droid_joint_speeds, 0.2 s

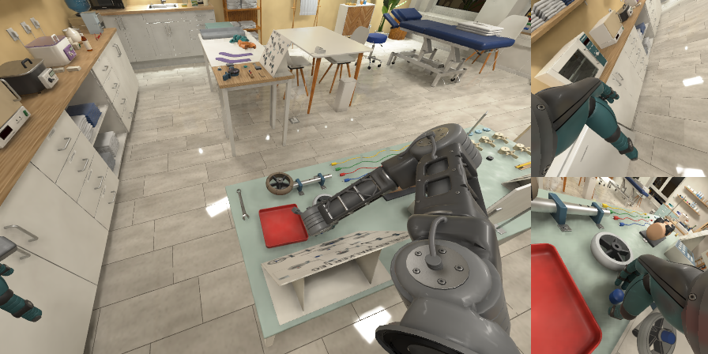R joints 52 95 -104 123 39 -80 158, 217 -538 18, 0 0 -100, -31 -95 0, 43, tips 15 18 125, 24 76 126, 6 76 125, -10 41 61. L joints 81 25 -62 96 49 -97 58, 600 60 391, 0 0 -100, -100 0 0, 96, tips 15 12 123, 21 -106 124, 4 -106 125, -13 -107 122. Torso joints 522. Head -60 47. Camera 200 -69 767, 35 -59 -73, -86 -51 0

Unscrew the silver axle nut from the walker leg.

[0.00, 0.00, 0.00, 0.00, 0.00, 0.00, 0.00, 0.54, 0.000, 0.000, 0.000, 0.000, 0.000, 0.000, 0.000, 0.000, 0.000, 0.000, -0.001, 0.008, 0.00, 0.00, 0.00, 0.00, 0.00, 0.00, 0.00, 0.00, 0.000, 0.000, 0.000, 0.000, 0.000, 0.000, 0.000, 0.000, 0.000, 0.000, 0.000, 0.000, 0.000, 0.00, 0.00]
